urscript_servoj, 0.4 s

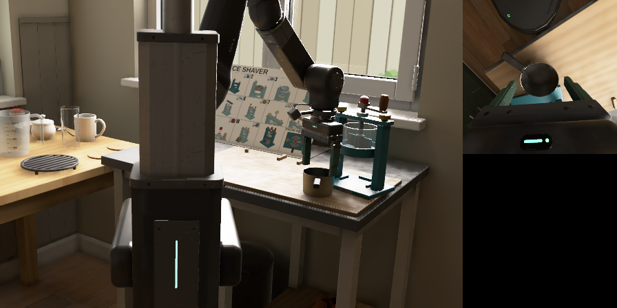R joints 54 32 103 0 44 11, 247 -369 89, 0 -1 -100, 90 43 0, 100. Torso joints 433. Base. Camera -1136 -4 505, 96 -9 -27, -9 -100 3
servoj([0.9417, 0.5638, 1.7968, -0.0037, 0.7745, 0.1889])
rq_move(24)
set_torso([0.433])
set_base([0.000, 0.000, 0.0000])

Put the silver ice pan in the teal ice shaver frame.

servoj([0.9406, 0.3647, 2.1130, -0.3880, 0.2949, 0.1768])
set_base([0.000, 0.000, -0.0002])
